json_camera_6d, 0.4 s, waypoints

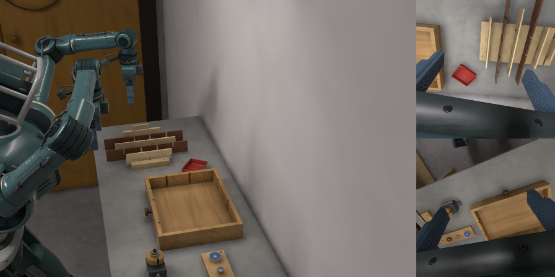R -329 -7 1561, 1 88 48, -11 -47 87, 110. L -281 -163 1940, 1 88 48, -11 -47 87, 110. Base. Camera 1096, -1 -88 -48
{"right": {"position": [-0.329, -0.007, 1.561], "rotation": [-0.994, 0.058, -0.088, -0.105, -0.473, 0.875], "gripper": 0.110}, "left": {"position": [-0.281, -0.163, 1.940], "rotation": [-0.994, 0.057, -0.090, -0.106, -0.473, 0.875], "gripper": 0.110}, "base": [0.000, 0.000, 0.000]}

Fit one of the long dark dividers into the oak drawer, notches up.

{"right": {"position": [-0.329, -0.007, 1.561], "rotation": [-0.994, 0.058, -0.088, -0.105, -0.473, 0.875], "gripper": 0.110}, "left": {"position": [-0.325, -0.191, 2.054], "rotation": [-0.943, 0.225, -0.243, -0.318, -0.412, 0.854], "gripper": 0.110}, "base": [0.000, 0.000, 0.000]}
